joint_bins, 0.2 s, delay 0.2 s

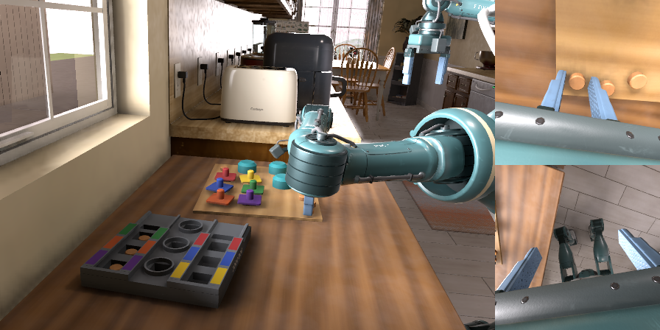R joints 146 12 -116 75 -35 98 -127, 414 -47 298, 0 0 -100, 0 -100 0, 110. L joints 73 99 -67 134 96 -92 91, 278 379 24, 0 0 -100, 82 -57 0, 33. Torso joints 245. Base. Camera -530 900 416, 87 -39 -30, -39 -92 4

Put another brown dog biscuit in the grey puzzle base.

128 128 128 128 128 128 128 255 128 128 128 128 128 128 128 44 128 128 128 128
